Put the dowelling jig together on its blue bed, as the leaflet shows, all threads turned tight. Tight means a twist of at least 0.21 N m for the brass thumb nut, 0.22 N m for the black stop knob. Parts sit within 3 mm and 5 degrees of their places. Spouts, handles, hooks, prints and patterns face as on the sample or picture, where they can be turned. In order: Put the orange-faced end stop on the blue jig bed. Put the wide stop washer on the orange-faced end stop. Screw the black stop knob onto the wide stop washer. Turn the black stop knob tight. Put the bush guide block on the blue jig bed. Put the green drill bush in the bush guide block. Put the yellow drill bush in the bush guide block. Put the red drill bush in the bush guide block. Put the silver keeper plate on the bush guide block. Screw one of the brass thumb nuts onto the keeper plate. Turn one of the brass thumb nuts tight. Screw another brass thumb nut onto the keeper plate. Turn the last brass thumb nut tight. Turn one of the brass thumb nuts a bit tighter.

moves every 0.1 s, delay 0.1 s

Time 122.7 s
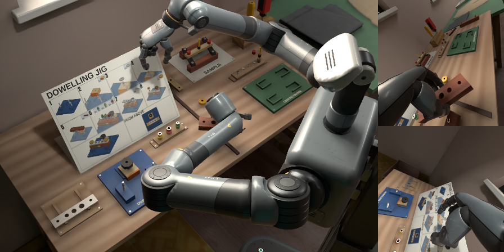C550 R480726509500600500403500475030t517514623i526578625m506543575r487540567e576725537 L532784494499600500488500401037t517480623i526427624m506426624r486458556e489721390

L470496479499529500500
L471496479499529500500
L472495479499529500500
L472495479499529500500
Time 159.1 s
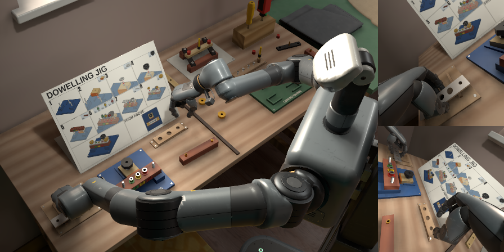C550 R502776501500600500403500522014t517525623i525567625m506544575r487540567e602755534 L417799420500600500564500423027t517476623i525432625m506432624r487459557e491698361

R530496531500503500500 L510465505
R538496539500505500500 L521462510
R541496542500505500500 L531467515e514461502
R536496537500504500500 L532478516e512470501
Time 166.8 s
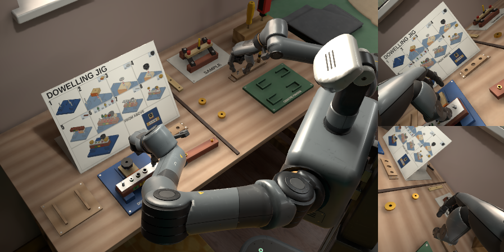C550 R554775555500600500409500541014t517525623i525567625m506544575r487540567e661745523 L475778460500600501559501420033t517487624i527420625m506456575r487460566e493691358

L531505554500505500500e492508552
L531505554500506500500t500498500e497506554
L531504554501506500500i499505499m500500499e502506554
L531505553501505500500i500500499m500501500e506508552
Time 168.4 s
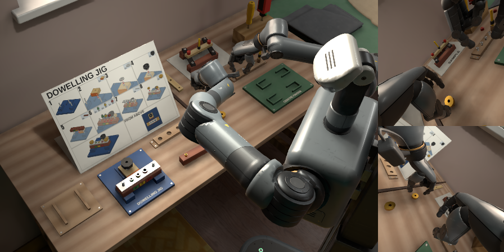C550 R554775555500600500409500541014t517525623i525567625m506544575r487540567e661745523 L519792540500600500535500406027t517484624i526424625m506456575r487460566e513710433

hold
hold
hold
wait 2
L498505500
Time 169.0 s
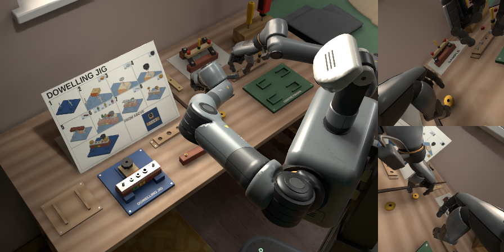C550 R554775555500600500409500541014t517525623i525567625m506544575r487540567e661745523 L519792539500600500535500407027t517484624i526424625m506456575r487460566e513711433

L496510500
L496515500
L497517500t500497500i500503500
L499516500t500496499i500504499m500500499
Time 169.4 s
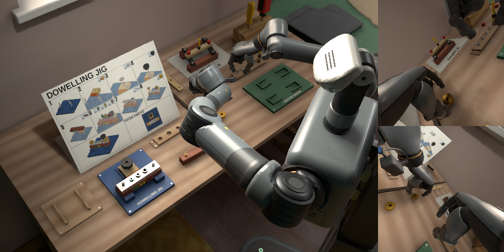C550 R554775555500600500409500541014t517525623i525567625m506544575r487540567e661745523 L517798540500600500535500406027t517484624i526424625m506456575r487460566e513714433

L499512500t500498500i500502500m500501500
L500507500t500496500i500504500
L500503499t500496500
L500501499t500496500i500505500
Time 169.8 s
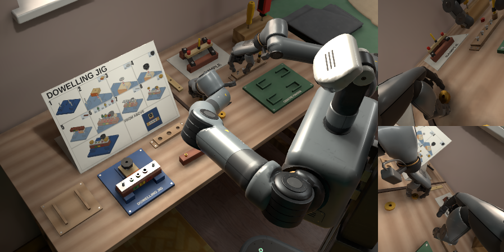C550 R554775555500600500409500541014t517525623i525567625m506544575r487540567e661745523 L517802540500600500535500406020t517479624i526428625m506457575r487460566e514718434

Lt500496500i500504500m500499500
Lt500496500i500504500
Lt500496500i500505500
Lt500501500i500505500
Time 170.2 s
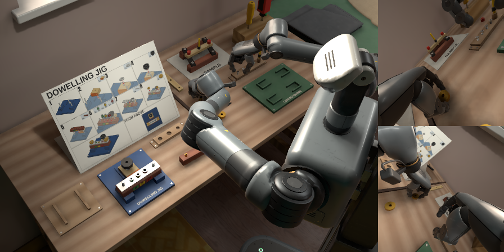C550 R554775555500600500409500541014t517525623i525567625m506544575r487540567e661745523 L517802539500600500535500406014t517475624i525433625m506456575r487460566e514718434

Lt500497499i500503499
Lt501491498i500506498m500500497r500500498
Lt501485497i499510497r500500497
L500498500t502487497i499511497m500500497r500500497
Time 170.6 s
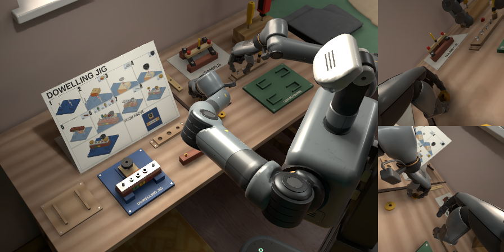C550 R554775555500600500409500541014t517525623i525567625m506544575r487540567e661745523 L517802539500600500535500406012t516474623i525435625m506456573r487460565e514718434

L500493500t502487497i499513496m500500497r500500497e500492500
L499486498t503488497m500500497r500500497
L496475492500498500500m500500497r500500497
L491468485500496500500m500500497r500500497
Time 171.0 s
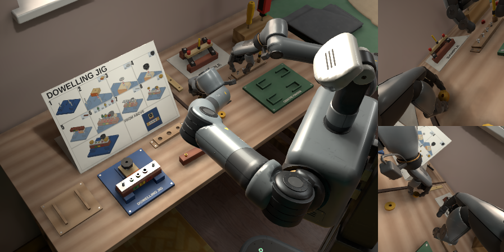C550 R554775555500600500409500541014t517525623i525567625m506544575r487540567e661744522 L517798539500600500536500407011t515473623i525435625m506456570r487460561e513715433

L482472471500493500500e476472475
L475481459500490500500m500500497r500499497e472475466
L470488451500488500500e471481460
L468492447499487500500t504488497m500500497e474485458
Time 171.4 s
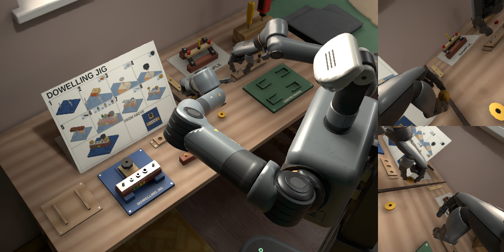C550 R554775555500600500409500541014t517525623i525567625m506544575r487540567e661745522 L508787525500600501547501412011t515473623i525435625m506456566r487459558e504705423

L467494446499486499500r500499499e477488456
L467495445499486499500e481488455
L467495445499487500500e485488454
L466494446499487500500e489489455
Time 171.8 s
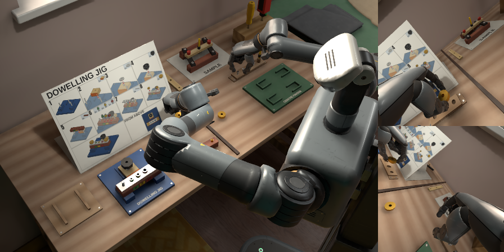C550 R554775555500600500409500541014t517525623i525567625m506544575r487540567e661744522 L494784501500600500564500423011t516473623i525435625m506456564r487458557e493699403

L466494446500486500500e492490454
L467495445500486500500e495492452
L467495445499486500500e499492454
L467495446499486500500e502493454
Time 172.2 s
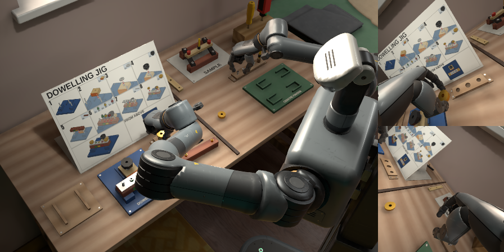C550 R554775555500600500409500541014t517525623i525567625m506544575r487540567e661744522 L480782478500600501578501438011t516473623i525435625m506456564r487458557e490695383

L467494447499487500500e505493456
L467494446499487500500e508494457
L467494447499486500500e511493459
L469495448499487500500e513495461
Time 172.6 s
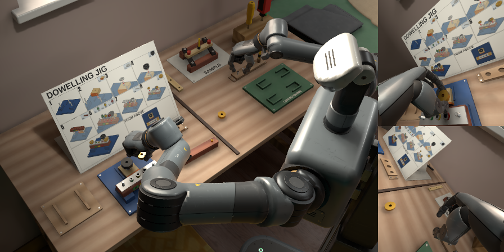C550 R554775555500600500409500541014t517525623i525567625m506544575r487540567e661744522 L466779454500600501589501455011t516473623i525435625m506456564r487458557e492692363

L474495456500489500500e512497468
L479496466500491500500
L486501479499494500500
L493506490499497500500
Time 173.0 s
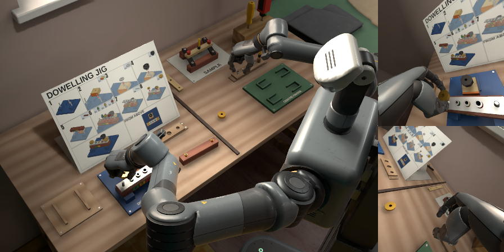C550 R554775554500600500409500541014t517525623i525567625m506544575r487540567e661744522 L456778437500600501595500469011t516473623i525435625m506456564r487458557e497691349

L497505496
hold
hold
hold
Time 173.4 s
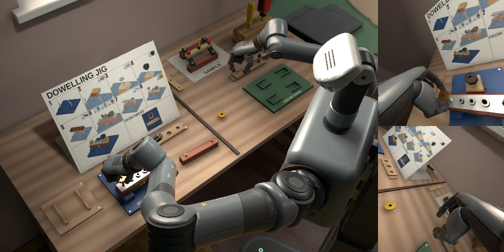C550 R554775555500600500409500541014t517525623i525567625m506544575r487540567e661744522 L454779435500600500596500471011t516473623i525435625m506456564r487458557e497692347

hold
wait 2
L501500501
L502502501
L502503501
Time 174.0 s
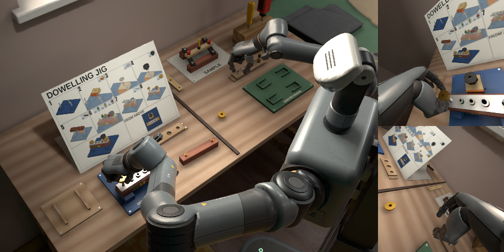C550 R554775555500600500409500541014t517525623i525567625m506544575r487540567e661744522 L455779435500600500596500470011t516473623i525435625m506456564r487458557e497692348

L501504500
L500505500
L500505500
L500505500
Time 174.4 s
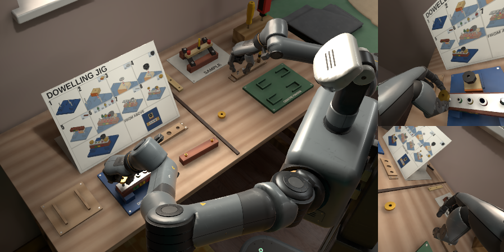C550 R554775555500600500409500541014t517525623i525567625m506544575r487540567e661744522 L455781435500600500596500470011t516473623i525435625m506456564r487458557e497693348

L501505500
L501505500
L500505500
L500505500
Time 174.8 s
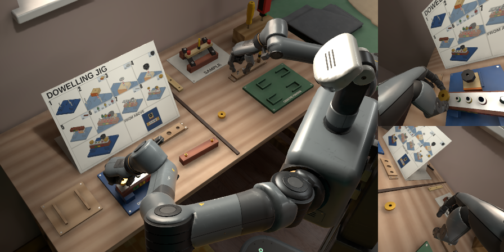C550 R554775555500600500409500541014t517525623i525567625m506544575r487540567e661744522 L455783435500600500596500470011t516473623i525435625m506456564r487458557e496694349

L500504500
hold
L501500501
hold
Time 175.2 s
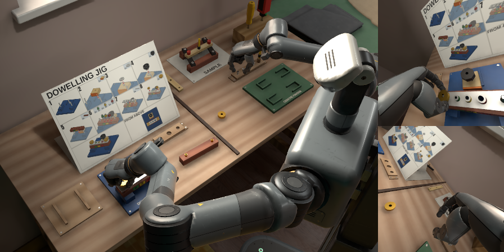C550 R554775555500600500409500541014t517525623i525567625m506544575r487540567e661744522 L455785435500600500596500471011t516473623i525435625m506456564r487458557e496695349

hold
L501500501500511500500
L500500501500524500500e506497490
L500501501500536499500
L500501501500542499500
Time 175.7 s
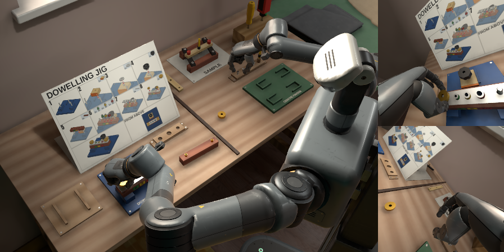C550 R553775555500600500409500541014t517525623i525567625m506544575r487540567e661744522 L455785435500600500589500455011t516473623i525435625m506456564r487458557e497694347

L500500501500533500500
L500500501500518500500e501490504
L501500501500511500500
L501500500500510500500
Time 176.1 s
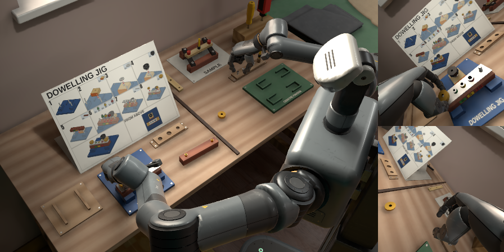C550 R554775555500600500409500541014t517525623i525567625m506544575r487540567e661744522 L455785436500600500560500420011t516473623i525435625m506456564r487458557e499690345

L501500500500509500500
L501501501500509500500
L501501501500510500500
L502501501499510499500e500477524
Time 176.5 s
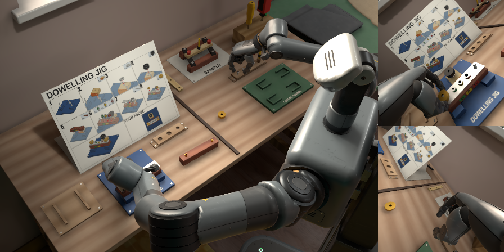C550 R554775555500600500409500541014t517525623i525567625m506544575r487540567e661744522 L455785436500600500547501412011t516473623i525435625m506456564r487458557e499687348

L499500501499509500500e500480522
L498500501499508501500e498502503
L500501500499511500500e497518487
L501501499500516499500
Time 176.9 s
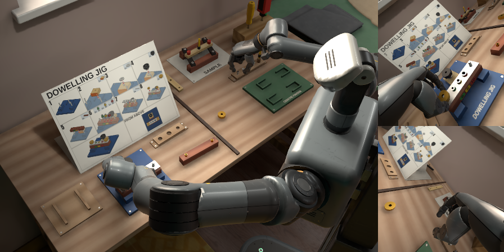C550 R554775555500600500409500541014t517525623i525567625m506544575r487540567e661744522 L454785436499600500535500406012t517474623i525436624m506456564r487458557e498682354

L501501500500519499500t503488498i499510497r500499500
L502500501500513499500t501495499i499504499
L502499501500504500500t500501500i500501500r500501500
L501499499499494500500t500501500i500499500r500501500
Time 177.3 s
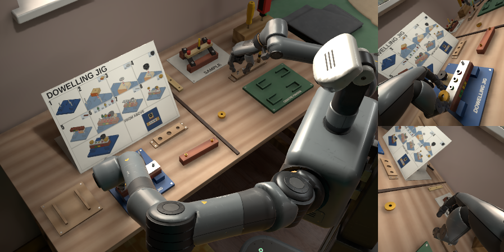C550 R553775555500600500409500541014t517525623i525567625m506544575r487540567e661744522 L454785436500600500513500401012t517474623i525435625m506456564r486457557e497691349

L501500497499486500500t500502500i500498500
L501500496500483501500t500502500i500498500e505484502
L502499496500483501500t500504500i500496500m500500501e505496492
L503500496501483500500i500496500m500501505r500501505e504512483
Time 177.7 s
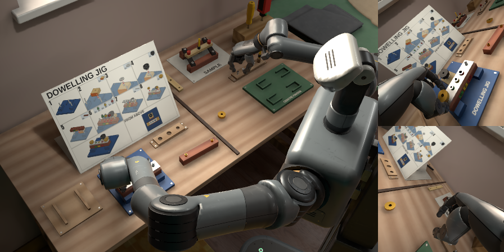C550 R554775555500600500409500541014t517525623i525567625m506544575r487540567e661744522 L455785436500600499529500404016t516477623i525432625m506456564r487458557e498686350

L502501496501483499500i500496499m500500506r500502506e504521478
L501500495501482500500m500500506r500502506e504522480
L501499495500482501500i500499500m500500506r500500505
L501499497500485501500r500500504
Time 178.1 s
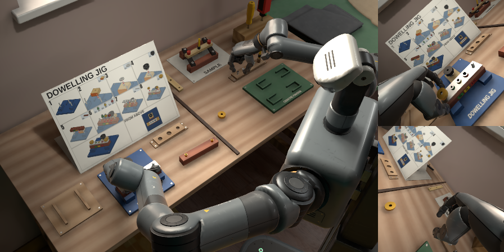C550 R554775555500600500409500541014t517525623i525567625m506544575r487540567e661745522 L456785434500600500553500415022t516479623i526425625m506456570r487460562e500693342

L500500498501492500500i500504500m500500503
Li499505499
Li499506499
Li499507499
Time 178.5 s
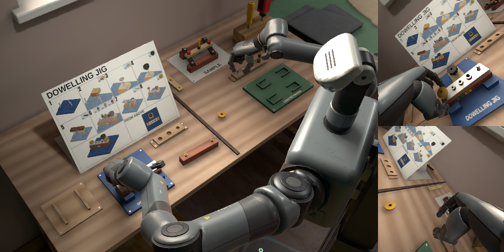C550 R554775555500600500409500541014t517525623i525567625m506544575r487540567e661745522 L456785433500600500564500423023t516480623i526423625m506456574r487460566e501695340

Li499508499
hold
Li499509499
hold
Li499510499
hold
L502499497i499510499
L510498498i499511499
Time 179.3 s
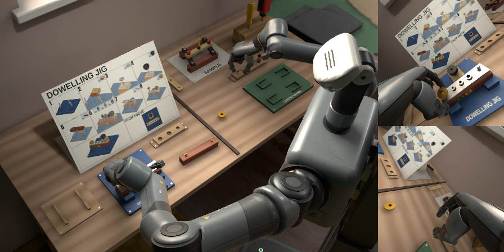C550 R554775555500600500409500541014t517525623i525567625m506544575r487540567e661745522 L456785434500600501564501423022t516480623i526425625m506456575r487460566e500695340

L518498495
L522500486i499512498
L514502476i499512497
L496503470
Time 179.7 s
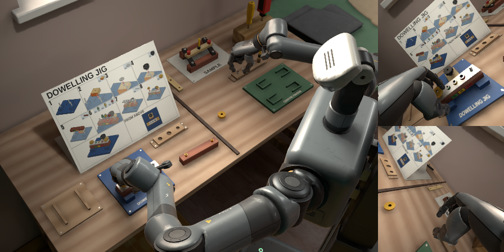C550 R554776555500600500409500541014t517525623i525567625m506544575r487540567e661745522 L462784432500600500564500423020t516480623i526431625m506456575r487460566e503696336

L480503478i500495501
L472502496i501492502
R500501502 L475500514i501493501
L487499522i500496500
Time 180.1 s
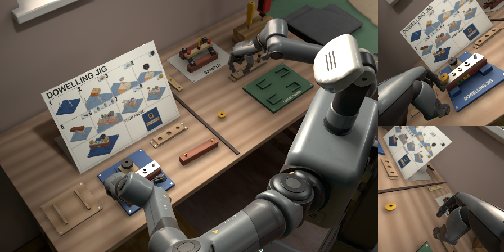C550 R553775554500600500409500541014t517525623i525567625m506544575r487540567e661745523 L456785423500600501564501423019t516480623i525432625m506456575r487460566e506695332

L500499520
L508499515
L515499513e497499504
L521497508500500500500i500502500
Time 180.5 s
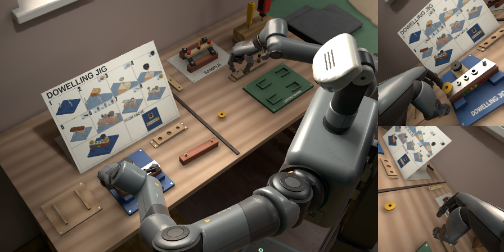C550 R553775555500600500409500541014t517525623i525567625m506544575r487540567e661745522 L453785431500600500564500423022t516480623i526426625m506456575r487460566e501696338

R501500500 L524496500
L524499488i499507500
L515502477i499509499
L496503470i499507499
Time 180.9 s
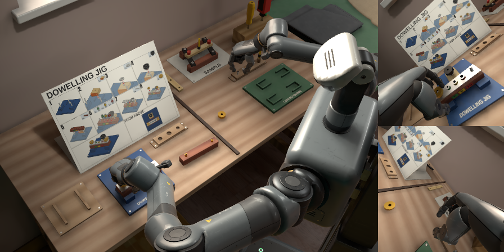C550 R554776555500600500409500541014t517525623i525567625m506544575r487540567e661744522 L462784432500600500564500423023t516480623i526425625m506456575r487460566e503696336

L481503477i500502500
L473502496i500498500
L475501512
L487500520i500498500
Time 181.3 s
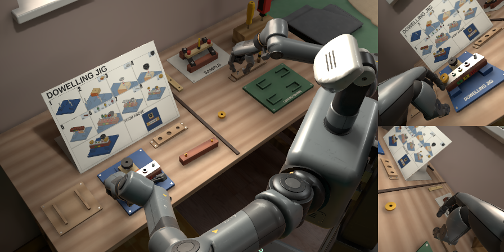C550 R554775554500600500409500541014t517525623i525567625m506544575r487540567e661744522 L456785423500600500564500423020t516480623i526430625m506456575r487460566e506695332

L500499520e490499514
L508499515e494499509
L515498513i500499500
L521496509
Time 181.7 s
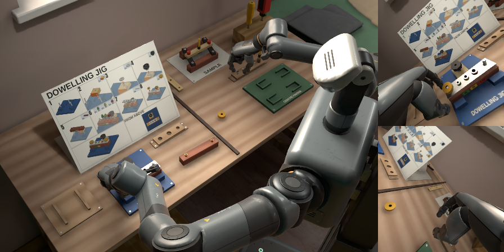C550 R553775554500600500409500541014t517525623i525567625m506544575r487540567e661744522 L453785431500600500565500424022t516480623i526426625m506456575r487460566e501695339

L524496501i499505499
L524499488i499508499
L516502477i499509499
L496504470
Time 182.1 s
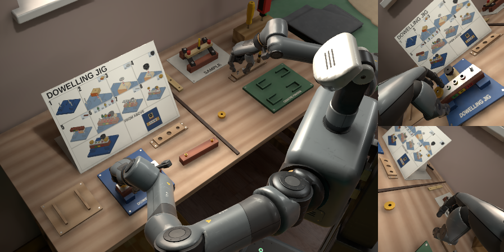C550 R554775555500600500409500541014t517525623i525567625m506544575r487540567e661744522 L462784432500600500564500423023t516480623i526425625m506456575r487460566e503696336

L480504477i500502500
L472502496i500498500
L475500512
L488500519e487497518
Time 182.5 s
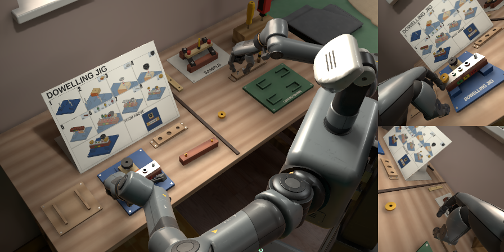C550 R554775554500600500409500541014t517525623i525567625m506544575r487540567e661744522 L456786423500600501564500423020t516480623i526430624m506456575r487460566e506696333

L500499519
L508499516
L515498513i500499501
L521496509
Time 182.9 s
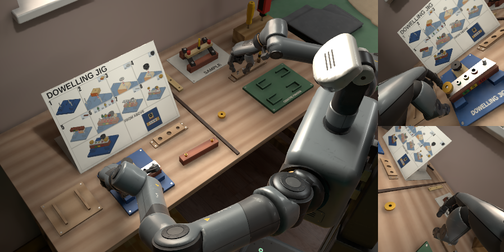C550 R553775554500600500409500541014t517525623i525567625m506544575r487540567e661744522 L453786431500600500565500424022t516480623i526426625m506456575r487460566e501695339

L524496501i499505500
L524499488i499508499
L516502477i499509499
L496503470i499508499
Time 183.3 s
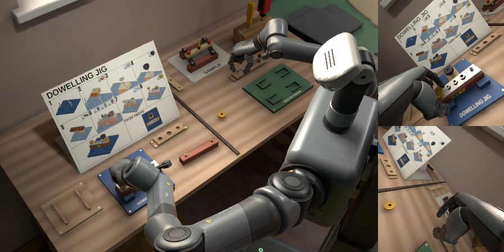C550 R554775555500600500409500541014t517525623i525567625m506544575r487540567e661744522 L462784432500600500564500423023t516480623i526424626m506456575r487460566e503696336

L480504477i500502499
L472503496i500498500
L475501512
L488499520
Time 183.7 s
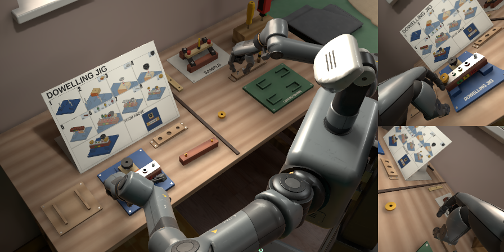C550 R554775554500600500409500541014t517525623i525567625m506544575r487540567e661744522 L456786423500600500564500423020t516480623i526430624m506456575r487460566e505696333

L500499520
L508499516e493499511
L515498513i500499500e497499505
L521495509
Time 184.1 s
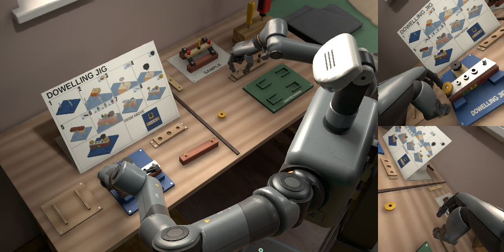C550 R553775554500600500409500541014t517525623i525567625m506544575r487540567e661744522 L453786431500600500565500424022t516480623i526426625m506456575r487460566e501696339

L524495500
L524498488i499507499
L516503477i499509499
L496504470i499508499
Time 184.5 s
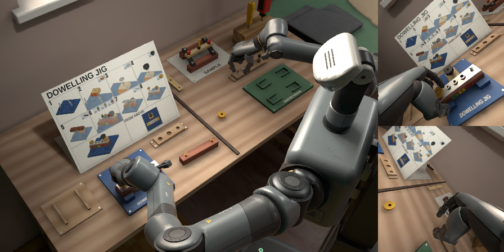C550 R554775555500600500409500541014t517525623i525567625m506544575r487540567e661744522 L462784432500600500564500423023t516480623i526424625m506456575r487460566e503696336

L480504476i500502500
L472502496i500498500
L476500513
L488500520
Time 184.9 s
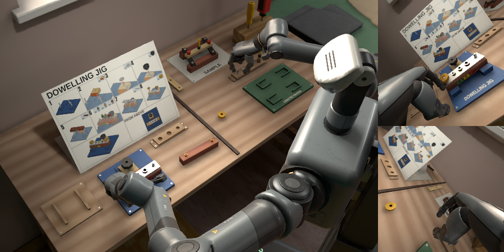C550 R554775554500600500409500541014t517525623i525567625m506544575r487540567e661745522 L456786423500600501564500423020t516480623i526430625m506456575r487460566e506696332

L500499519e490499515
L508499515
L515498513i500499501
L521495510
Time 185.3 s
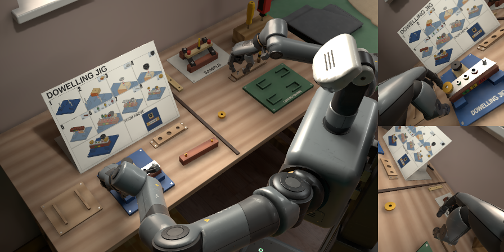C550 R553775554500600500409500541014t517525623i525567625m506544575r487540567e661745522 L453786430500600500565500424022t516480623i526426625m506456575r487460566e501696339

L524495501
L524499488i499508499
L516503477i499509498
L496504470i499507498
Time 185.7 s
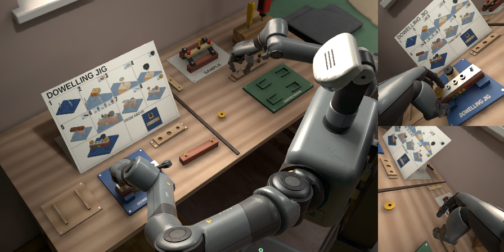C550 R554775555500600500409500541014t517525623i525567625m506544575r487540567e661745522 L462784432500600500564500423023t516480623i526424626m506456575r487460566e503696336

L480504476i500501500
L472502496i500498501
L476500513
L488499520
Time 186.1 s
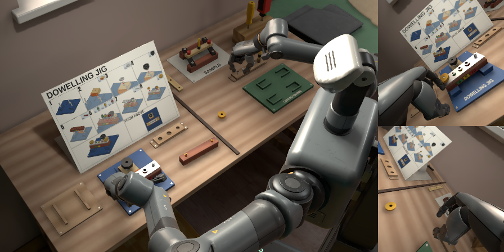C550 R554775554500600500409500541014t517525623i525567625m506544575r487540567e661745523 L456786423500600501564500423020t516480623i526429625m506456575r487460566e506696332

L500499519e490499514
L508499516i500499500
L511499512
L510500508
